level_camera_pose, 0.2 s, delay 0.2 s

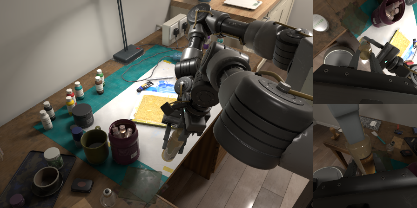R 49 654 557, -26 50 -82, -95 -26 15, 43. L 71 569 545, -23 95 20, -6 -22 97, 29. Camera 792, 0 64 76, 100 1 0
R512664389474550418405474515043 L518642386477595520494478597029

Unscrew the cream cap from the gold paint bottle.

R512664389473550418405474516033 L518642386477595520444470577018
